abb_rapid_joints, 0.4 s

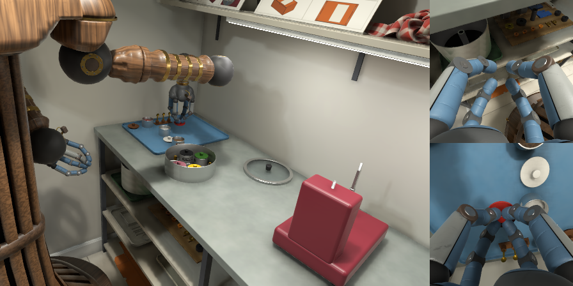R joints 31 85 -98 83 85 -82 -41, 766 -141 909, 0 0 -100, -6 100 0, 10, tips 0 -14 178, 15 0 178, 0 15 178, -15 0 178. L joints 81 -58 -16 134 40 -107 18, 350 66 763, 57 -66 -49, -32 -73 60, 29, tips 0 25 178, 24 0 178, 0 -24 178, -24 0 178. Torso joints 324. Base. Camera -540 -890 1495, 84 35 -42, 43 -89 12
T_ROB_R: MoveAbsJ [31.5,84.7,-97.6,83.4,85.2,-81.8,-40.6], vmax, fine, tool0;
T_ROB_R: g_MoveTo 9.8;
T_ROB_R: Set_thumb [0.0,-14.1,177.9];
T_ROB_R: Set_index [14.5,-0.3,178.5];
T_ROB_R: Set_middle [0.0,15.4,178.2];
T_ROB_R: Set_ring [-14.9,0.1,178.5];
T_ROB_L: MoveAbsJ [81.0,-57.5,-16.3,133.9,39.8,-107.5,18.3], vmax, fine, tool0;
T_ROB_L: g_MoveTo 29.1;
T_ROB_L: Set_thumb [0.0,24.6,178.5];
T_ROB_L: Set_index [24.1,0.0,178.5];
T_ROB_L: Set_middle [0.0,-24.1,178.5];
T_ROB_L: Set_ring [-24.3,0.0,178.5];
Set_torso [324.2];
Set_base [0.0,0.0,0.0];

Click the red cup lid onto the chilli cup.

T_ROB_R: MoveAbsJ [25.1,86.5,-96.3,82.3,87.1,-83.3,-35.7], vmax, fine, tool0;
T_ROB_R: g_MoveTo 0.0;
T_ROB_R: Set_thumb [0.0,-3.6,171.6];
T_ROB_R: Set_index [-2.9,0.0,168.0];
T_ROB_R: Set_middle [0.0,-0.7,169.2];
T_ROB_R: Set_ring [1.7,0.4,168.7];
T_ROB_L: MoveAbsJ [81.0,-57.7,-16.4,134.5,39.7,-107.7,18.6], vmax, fine, tool0;
T_ROB_L: g_MoveTo 29.4;
T_ROB_L: Set_index [24.5,0.0,178.7];
T_ROB_L: Set_middle [0.0,-24.5,178.6];
T_ROB_L: Set_ring [-24.6,0.0,178.6];
Set_torso [320.3];
Set_base [0.2,0.0,0.0];
